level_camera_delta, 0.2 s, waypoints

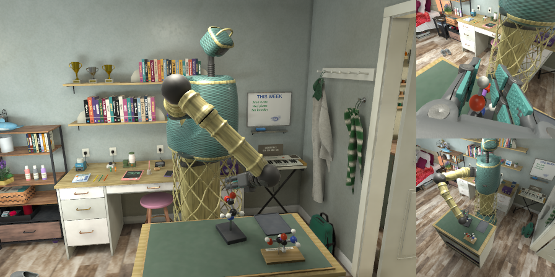R 100 506 1182, -54 43 73, 84 20 50, 29. Camera 769, 0 25 97, 100 1 0

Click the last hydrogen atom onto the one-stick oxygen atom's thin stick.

R510480490498500499540
